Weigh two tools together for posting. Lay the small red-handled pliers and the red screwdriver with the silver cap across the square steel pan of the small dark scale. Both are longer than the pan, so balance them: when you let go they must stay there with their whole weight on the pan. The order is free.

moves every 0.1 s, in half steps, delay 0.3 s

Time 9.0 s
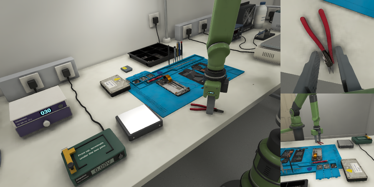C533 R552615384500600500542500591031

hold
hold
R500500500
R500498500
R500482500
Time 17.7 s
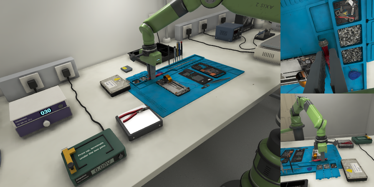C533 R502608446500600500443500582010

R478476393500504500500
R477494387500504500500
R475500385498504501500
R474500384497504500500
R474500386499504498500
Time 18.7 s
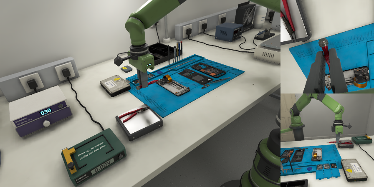C533 R492595398500600500449500586010

R475512388500504500500
R479520405498504501500
R484522428
R491516455
R495508479
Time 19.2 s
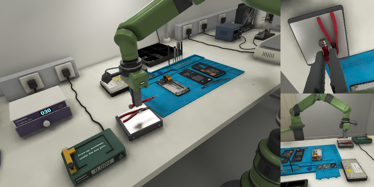C533 R486597374500600501452499588010

hold
hold
hold
hold
R500514503500502500500
R500528503
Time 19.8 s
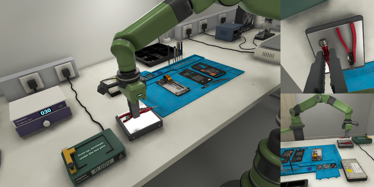C533 R485599366500600500452500588010

R500534500
R500526500
R500520500
R500516500500500500510
R500510500500500500509
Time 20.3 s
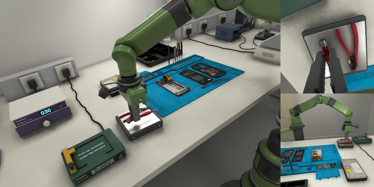C533 R485605366500600500453500588010

hold
hold
hold
hold
hold
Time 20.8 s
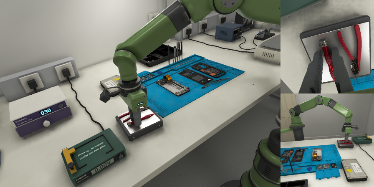C533 R484607366500600500453500588019

hold
R500486500
R501466502500500500516
R508434504
R520412511500500500540
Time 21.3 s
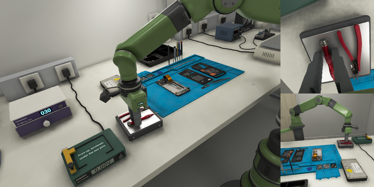C533 R485607366500600500453500588019

R542404522500500500540
R562416532500500500540
R561438531499500498540
R546458524500500497529
R525480514
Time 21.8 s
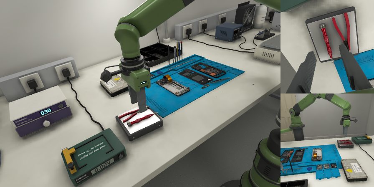C533 R490589369499600500453500588054

hold
R503500500500500500500
hold
hold
hold
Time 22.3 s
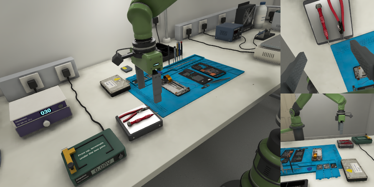C533 R498582373500600500453500588090

hold
hold
hold
hold
hold
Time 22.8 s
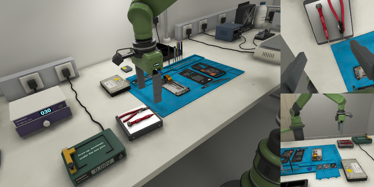C533 R498582373500600500453500588090

hold
hold
hold
hold
hold
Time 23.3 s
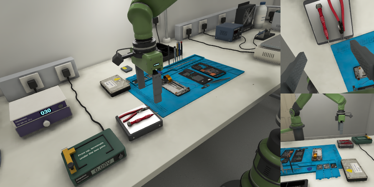C533 R498582373500600500453500588090

done
